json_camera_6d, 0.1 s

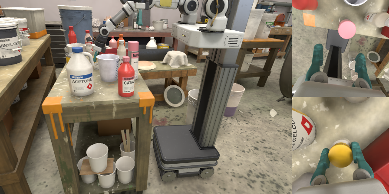R -336 -258 1167, -40 81 43, 4 -46 89, 45. L -35 -391 913, -5 88 46, -14 -47 87, 72. Camera 1190, 5 -89 -46
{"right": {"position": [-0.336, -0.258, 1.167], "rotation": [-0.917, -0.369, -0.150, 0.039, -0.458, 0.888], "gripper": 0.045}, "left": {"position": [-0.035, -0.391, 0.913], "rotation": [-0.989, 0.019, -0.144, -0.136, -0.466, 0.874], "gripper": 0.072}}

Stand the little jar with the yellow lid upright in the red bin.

{"right": {"position": [-0.336, -0.260, 1.166], "rotation": [-0.918, -0.367, -0.149, 0.040, -0.460, 0.887], "gripper": 0.035}, "left": {"position": [-0.035, -0.391, 0.913], "rotation": [-0.989, 0.018, -0.145, -0.136, -0.465, 0.875], "gripper": 0.072}}
